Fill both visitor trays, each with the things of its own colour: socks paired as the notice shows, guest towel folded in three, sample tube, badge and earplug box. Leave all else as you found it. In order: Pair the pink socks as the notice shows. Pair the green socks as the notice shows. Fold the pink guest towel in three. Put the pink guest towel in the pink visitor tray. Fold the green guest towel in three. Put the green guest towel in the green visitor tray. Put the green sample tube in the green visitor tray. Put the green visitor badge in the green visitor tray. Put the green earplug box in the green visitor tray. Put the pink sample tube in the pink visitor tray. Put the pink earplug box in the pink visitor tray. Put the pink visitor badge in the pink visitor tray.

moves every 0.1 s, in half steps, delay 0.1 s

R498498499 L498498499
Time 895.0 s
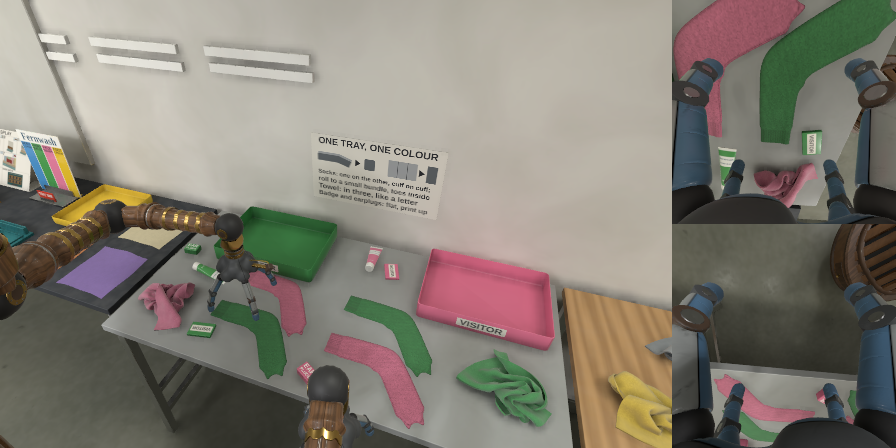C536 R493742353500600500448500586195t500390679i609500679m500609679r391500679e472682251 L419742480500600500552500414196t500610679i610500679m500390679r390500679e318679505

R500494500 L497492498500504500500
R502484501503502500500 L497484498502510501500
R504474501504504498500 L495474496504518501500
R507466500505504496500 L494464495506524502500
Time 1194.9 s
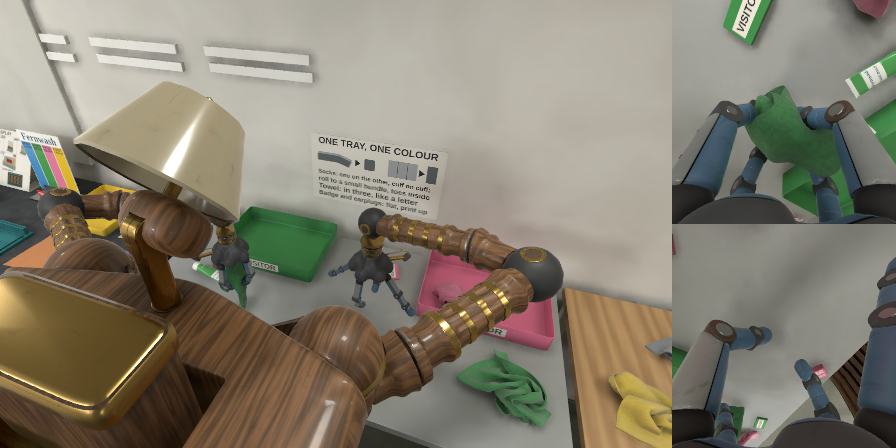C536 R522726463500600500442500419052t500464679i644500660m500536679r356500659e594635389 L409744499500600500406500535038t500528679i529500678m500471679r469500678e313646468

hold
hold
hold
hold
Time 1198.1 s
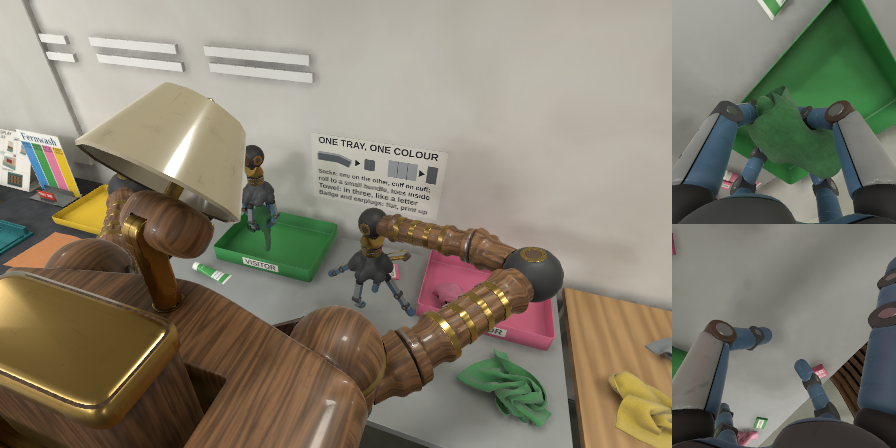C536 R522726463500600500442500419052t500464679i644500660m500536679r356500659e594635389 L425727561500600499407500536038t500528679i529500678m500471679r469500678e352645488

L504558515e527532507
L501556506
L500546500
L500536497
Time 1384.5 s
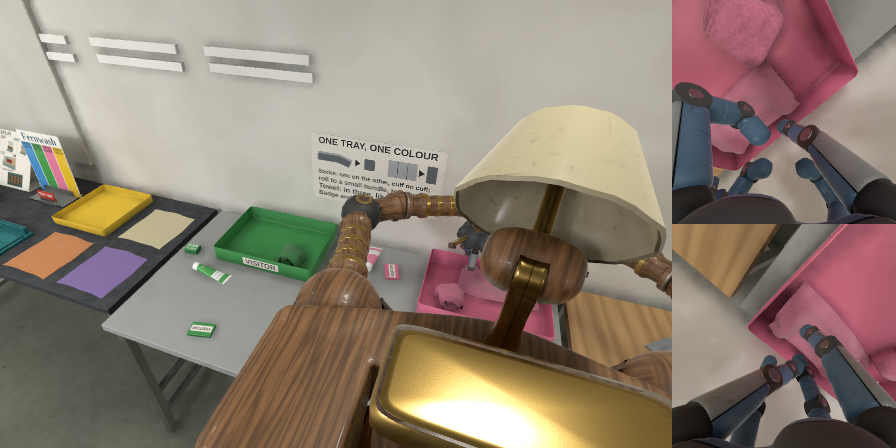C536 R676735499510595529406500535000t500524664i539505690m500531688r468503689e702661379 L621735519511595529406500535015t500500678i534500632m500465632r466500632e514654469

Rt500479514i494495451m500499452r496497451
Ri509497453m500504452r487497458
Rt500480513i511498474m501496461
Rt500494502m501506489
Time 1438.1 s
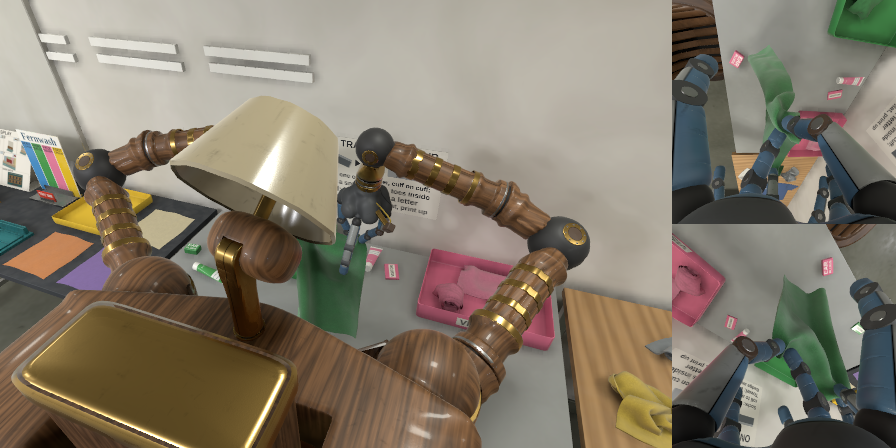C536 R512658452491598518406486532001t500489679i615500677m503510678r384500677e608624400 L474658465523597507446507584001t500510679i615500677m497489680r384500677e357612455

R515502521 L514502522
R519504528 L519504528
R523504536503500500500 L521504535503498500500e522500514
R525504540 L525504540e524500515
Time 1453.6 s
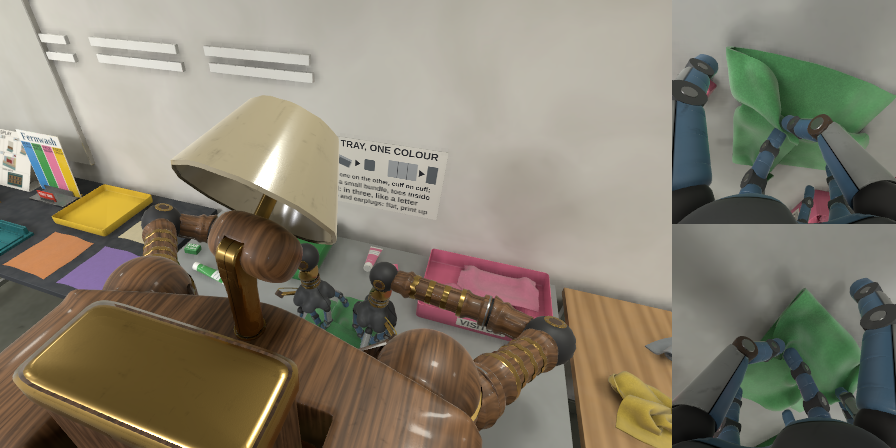C536 R523759448490599503407490536001t500488679i615500677m503509678r384500677e617685388 L484759462513599495434512574001t500510679i615500677m497489680r384500677e375662472

hold
hold
hold
hold
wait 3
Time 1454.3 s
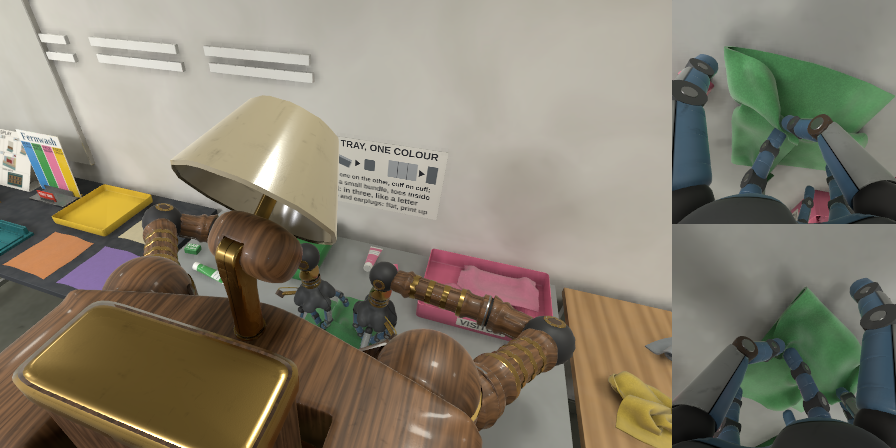C536 R523759448490599503407490536001t500488679i615500677m503509678r384500677e616685388 L484759463513599495434512574001t500510679i615500677m497489680r384500677e375662472

hold
Rt500512492i504500498m497483488r496500498 Lt500488492i504500498m503520487r496500499
R501496498t500499497i515500492m497499495r484500491 L498498499500498500500t500502497i515500492m503504494r487500493
R504496498t500486500i527500483m497515500r483500491 L497496500t500517500i526500484m503487498r476500486
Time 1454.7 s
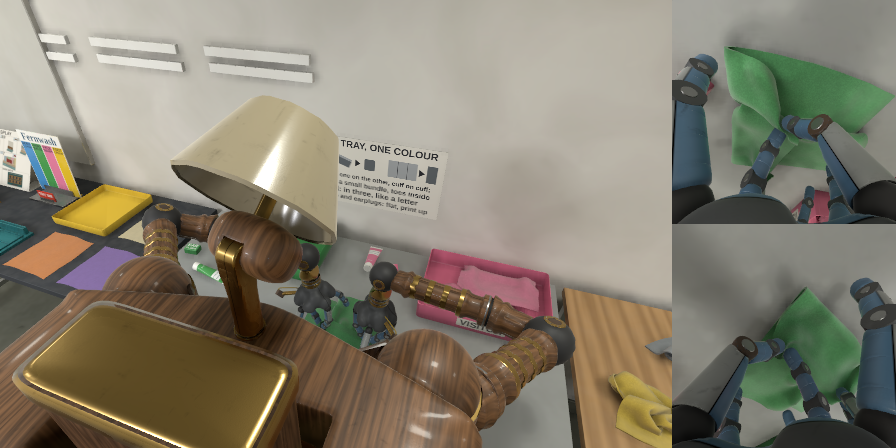C536 R523759448490599503407490536001t500488679i617500676m503510678r383500677e616685388 L484759463513599495434512574002t500510679i617500676m497489679r382500676e375662472

R507496497t500482501i524500484m497520501r474500482 L496496502502496501500t500519501i521500487m503481500r479500486
R507494497500498497500t500482502i518500487m498522503r483500487 L493496503500496503500t500520501i515500490m502479502r484500489
R506494499t500492501i508500494m499512502r487500490 L494496501499496502500t500508500i509500493m500488502r490500492
R506494499t500498500i504500497m500504501 L495494504500496500500t500502500m500496501
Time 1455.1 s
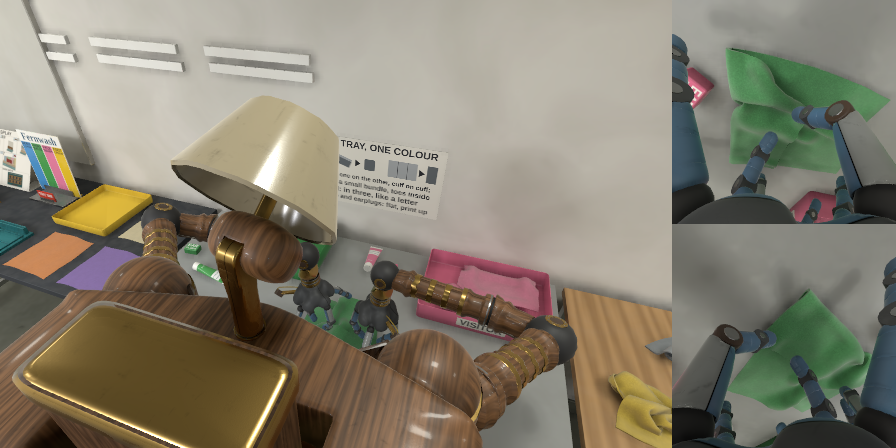C536 R525758448491600503407491535039t500470679i644500659m500529678r358500660e617684387 L483758464512599496431511572040t500530679i642500661m500471678r359500662e374662472

R507494497 L495494504502496501500r496500497
R507494497501500498500 L493494503500494503500i503500497
R507496497500500497500 L494494501t500499500
R506496499 L495494504499496502500
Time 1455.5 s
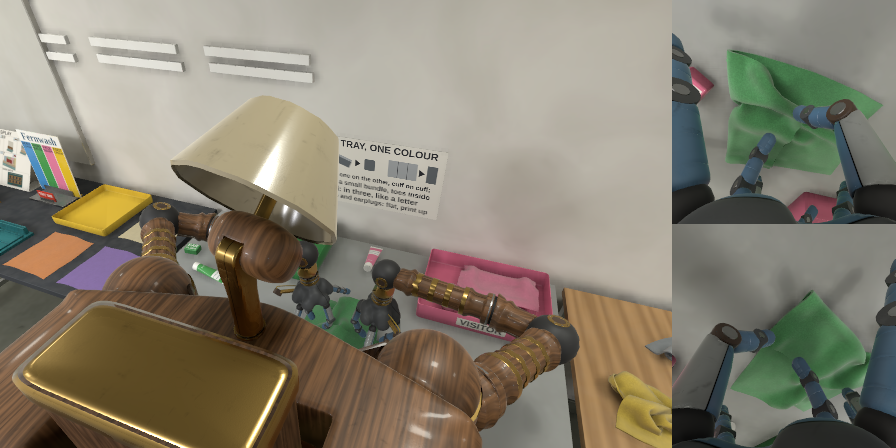C536 R526757448492600503407492535041t500470679i646500658m500530679r354500657e618683387 L482758465511599496429511569041t500530679i643500660m500470679r354500657e374661472

R506494499 L495496504499496502500
R507494497 L496496502502496501500
R507496497 L496494499502496501500
R504496498500500497500 L496496499
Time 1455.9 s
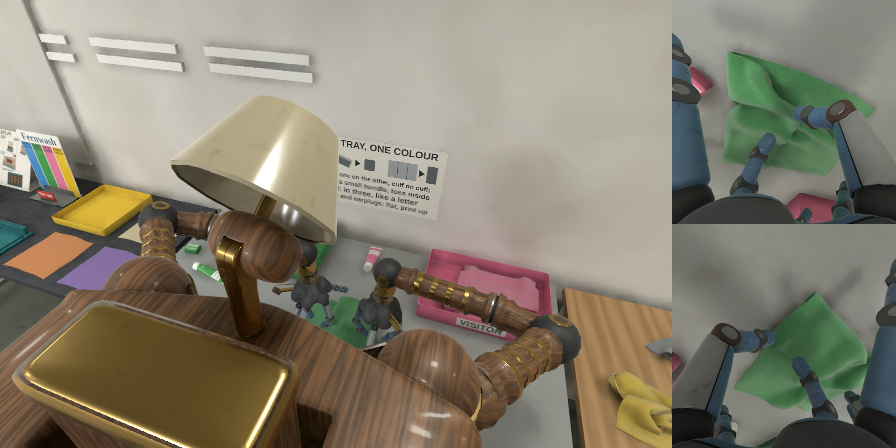C536 R528757448493600503407492535041t500470679i646500658m500530679r354500657e618682386 L481757466510599497426510567040t500530679i643500660m500470679r354500657e373660472

L497498500500498500500
hold
hold
hold
R503496507 L502496504500498503500
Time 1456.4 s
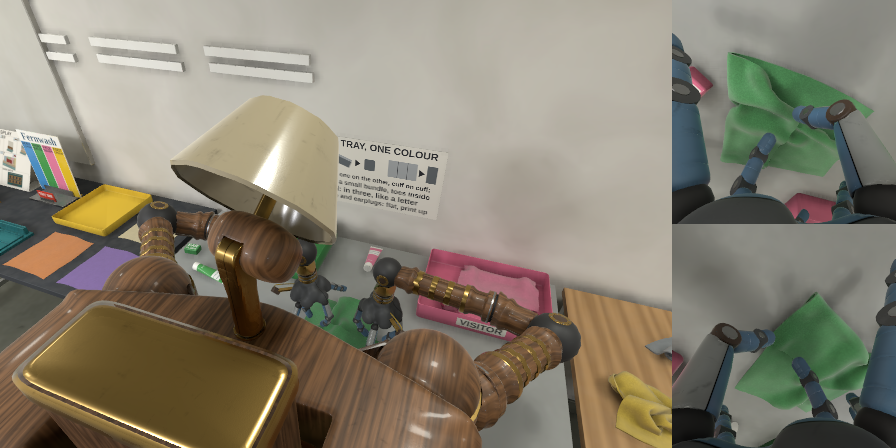C536 R528756448494600503407493535041t500470679i646500658m500530679r354500657e618682387 L480757466510599497426510566040t500530679i643500660m500470679r354500657e372660472

R503494517500498500500 L501492513500496503500
R503492530500498497500 L500490520500494503500
R502492538500498497500e484484528 L500492527502492504500e514488505
R502492548500498497500 L501492536501490506500e519484508
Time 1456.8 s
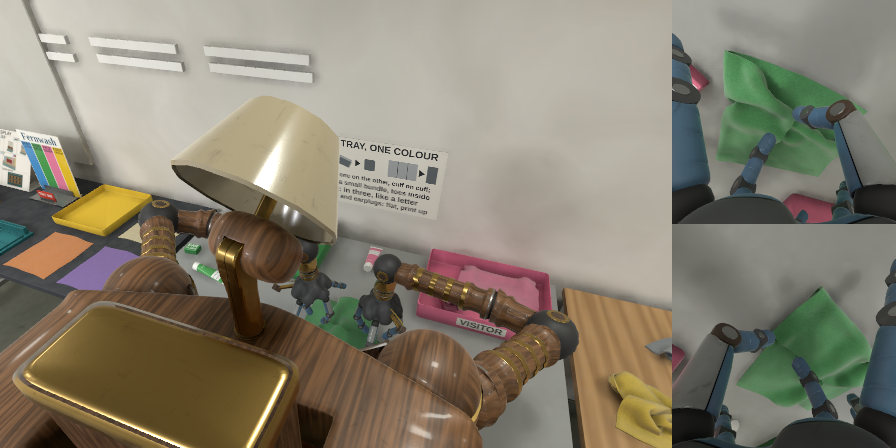C536 R529755452495600502406494534041t500470679i646500658m500530679r354500657e617681389 L481755469508600497424508564040t500530679i643500660m500470679r354500657e374659472

R505492555500496497500 L504492540501490506500
R505494558499496494500 L507492542503488507500
R503494557 L507494542503488507500
R502496556501498496500 L508496540503488507500
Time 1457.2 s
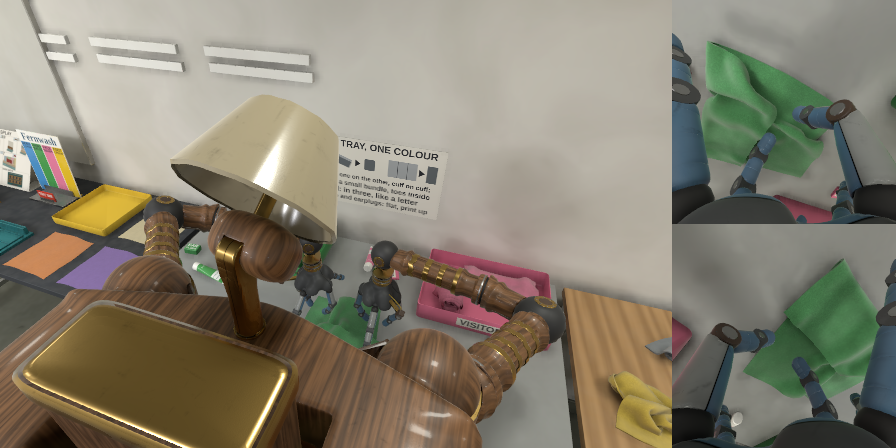C536 R530754464497600500405497532041t500470679i646500658m500530679r354500657e612677397 L481754478504600498418504557040t500530679i643500660m500470679r354500657e378656474

R502498556501496496500 L511498540503488507500
R503500561e466492537 L513500544502490504500e531500512
R502504566501498498500e467492535 L515504548502490501500e526504504
R501508567503498500500e463498535 L514508549503490500500e527512507
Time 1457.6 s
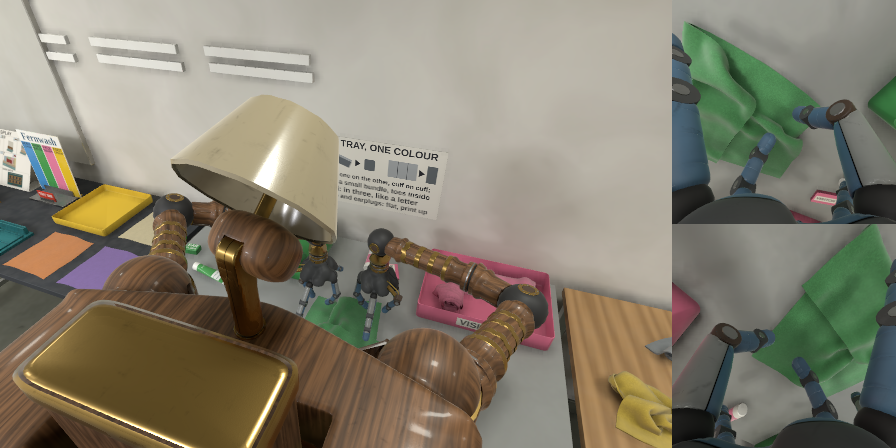C536 R531754478500600499405500530040t500470679i646500658m500530679r354500657e605675405 L483754488500600499413500550040t500530679i643500660m500470679r354500657e384656476

R500512564503498500500e461504533 L515512548501492498500e526516504
R499516556503498500500e462510529 L515518541501492498500
R500520544502498501500e465514524 L511522533503490500500
R498524526502498501500e478512514 L507522517
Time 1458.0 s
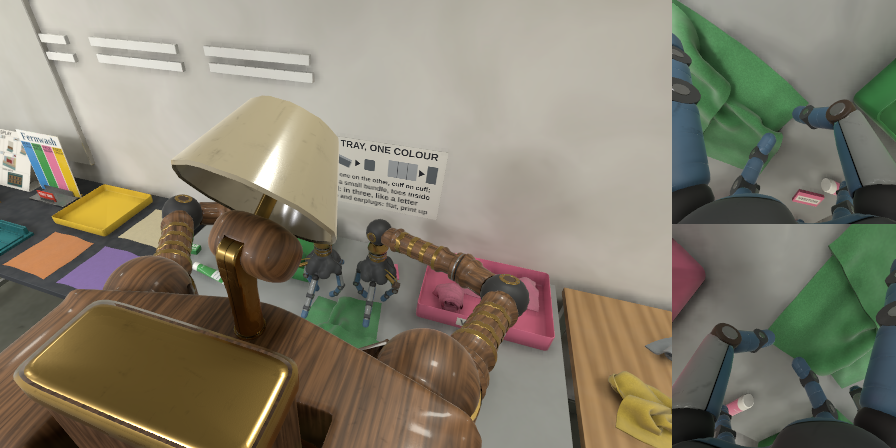C536 R531757492500600499404500528040t500470679i646500658m500530679r354500657e597675412 L487757499500600499410500544040t500530679i643500660m500470679r354500657e389658477

R497526510503498500500 L502524504502496501500
R499526502 L500524497
R500522497 L501522496
R500512497 L501512498
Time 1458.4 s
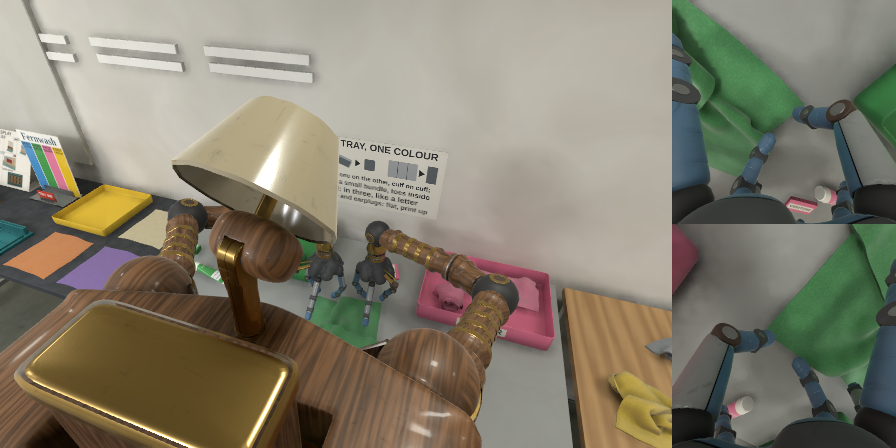C536 R530763497500600499404500527040t500470679i646500658m500530679r354500657e594678414 L488763502499600500408499540040t500530679i643500660m500470679r354500657e391662477

L501502498
hold
hold
R500502497 L500500497
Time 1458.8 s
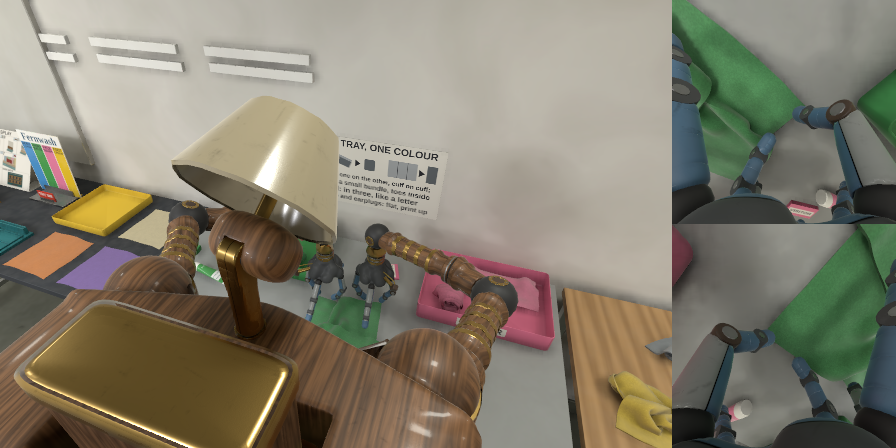C536 R530765497500600500404500527040t500470679i646500658m500530679r354500657e593679414 L488765501499600500408499540040t500530679i643500660m500470679r354500657e391663477

R500504497 L500504497
R500506497 L500506497
R500508497 L500508497
R500510497 L500510497501500498500
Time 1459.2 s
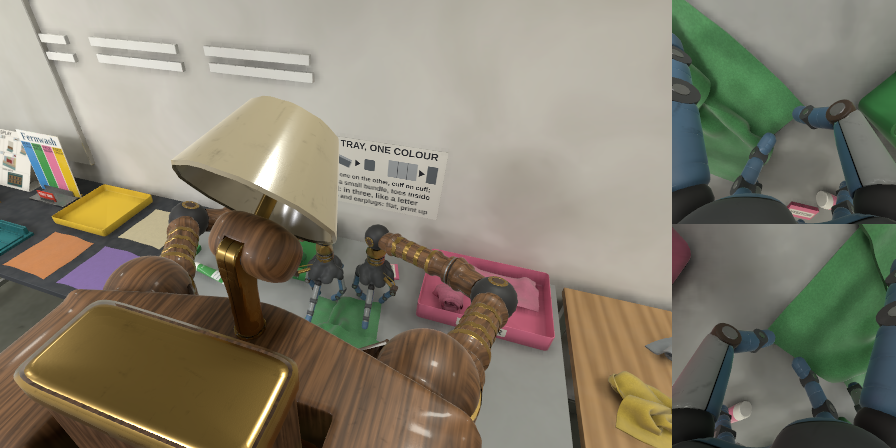C536 R530766496500600500404500527040t500470679i646500658m500530679r354500657e593680414 L488766501499600500408499540040t500530679i643500660m500470679r354500657e391664477

R498512499 L500512497
R498512499 L500510497
R500508497 L500508497500500500500
R501504498 L500506497
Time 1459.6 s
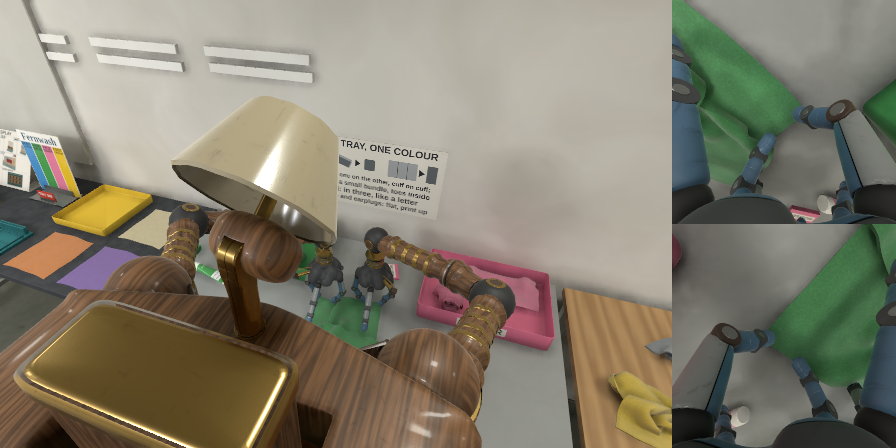C536 R530769497500600500404500527040t500470679i646500658m500530679r354500657e592681414 L488769501500600500408500540040t500530679i643500660m500470679r354500657e391666477

R501504498 L500504497
hold
hold
hold
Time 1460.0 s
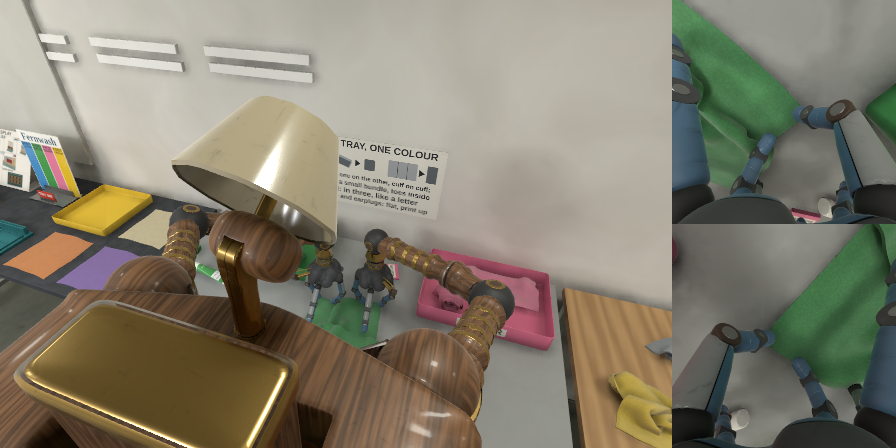C536 R530770497500600500404500527040t500470679i646500658m500530679r354500657e592682414 L488770501500600500408500540040t500530679i643500660m500470679r354500657e391667477

R500498497 L500500497
R500502497 L500502497
R500504497 L501502498
R500504497 L501504498
R500504497 L501504496
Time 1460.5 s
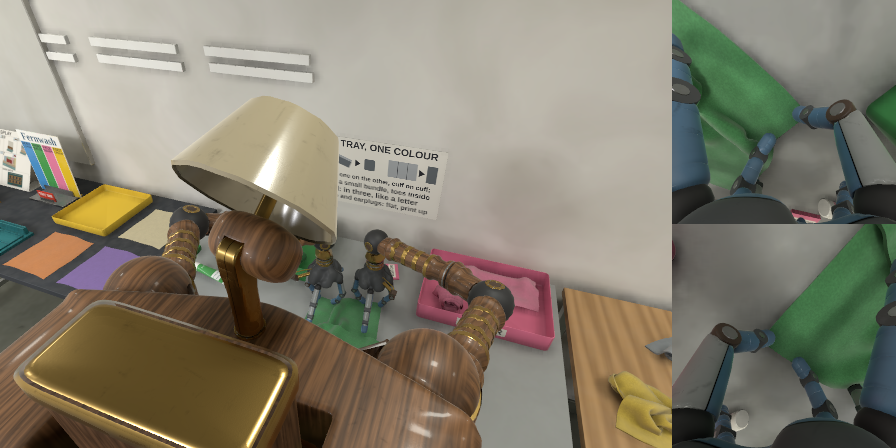C536 R530771497500600500404500527040t500470679i646500658m500530679r354500657e592682414 L488771501500600500408500540040t500530679i643500660m500470679r354500657e391667477

L501504496
Rt500501500
hold
L501504498
R501504498
L500502497
